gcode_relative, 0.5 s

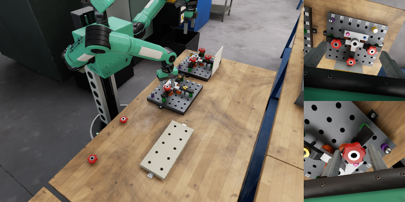R 526 35 107, 0 0 -100, -52 -86 0, 55. L 386 453 285, 0 -1 -100, -18 98 -1, 110. Base. Camera 1070 -684 824, -50 54 -67, 75 66 -4

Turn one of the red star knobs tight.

T1 G91 G1 X0.4 Y-0.4 Z0.3 A-0.1 B-0.3 C60.1 S54.7
T2 G91 G1 X-0.2 Y0.3 Z-0.1
